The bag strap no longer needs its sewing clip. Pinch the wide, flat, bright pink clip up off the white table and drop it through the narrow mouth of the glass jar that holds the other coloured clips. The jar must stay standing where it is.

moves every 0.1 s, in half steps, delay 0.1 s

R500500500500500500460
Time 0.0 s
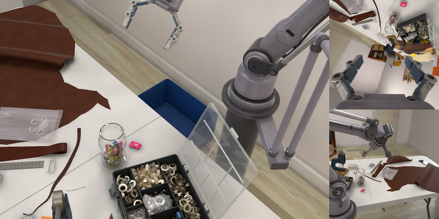C546 R497644447456568441590529467106

R499506499500496500460
R497514494503492500460
R496530490507484499460
R495546486509476497471
R492556486511470497500
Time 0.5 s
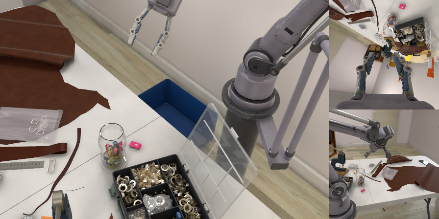C546 R496649445462570440592530476050

R492562486514466498500
R493564487514464498500
R493566487513464496500
R493566490513466496500
R495566491514466498500
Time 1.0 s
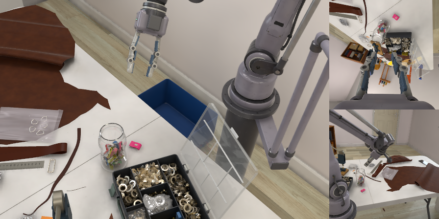C546 R495666441483578440595528510040

R496566493514464498500
R496566493513464496500
R493566493511466497500
R496566493513466499500
R496566493514464498500
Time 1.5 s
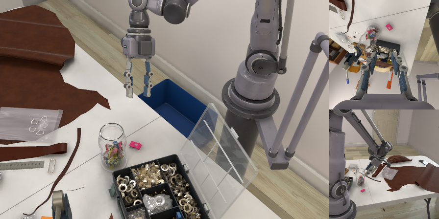C546 R493684439503585447587523543040

R495564491514464498500
R496564490513466496500
R496566490514466498500
R496564490514464498500
R496564487514464498500
